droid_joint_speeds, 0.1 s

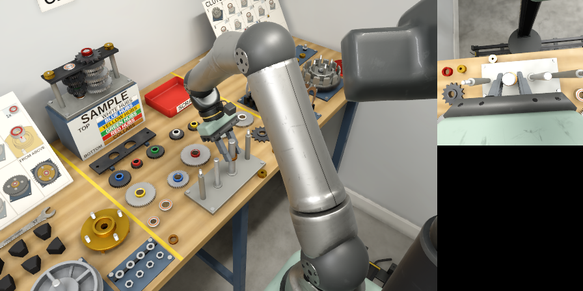R joints 20 35 0 99 -10 75 -14, 430 -179 91, -50 0 -87, 0 100 0, 30. Torso joints 547. Base. Camera -32 361 816, 49 -52 -70, -75 -66 -3

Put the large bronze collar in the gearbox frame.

[-0.01, 0.24, -0.01, 0.04, -0.01, -0.28, 0.05, 0.83, 0.000, 0.000, 0.000, 0.00]
